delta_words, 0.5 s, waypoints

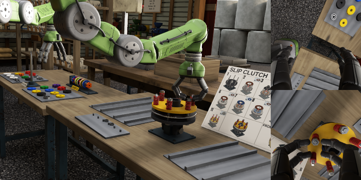R 216 273 1086, 0 100 0, -97 0 26, 24, tips 18 -20 131, 18 20 130, -18 20 131, -18 -19 131. L -427 214 1585, 0 100 0, 46 -1 89, 126, tips 19 74 147, 18 -74 147, -18 -74 146, -18 74 147. Base. Camera 1250, 1 22 98, 100 -6 0

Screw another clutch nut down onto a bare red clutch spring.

R left 17 near 5 ccw 63 open 1t500500500i500500500m500500500r500500500 L right 0t500499501i500501500m500500500r500501499 B500500500
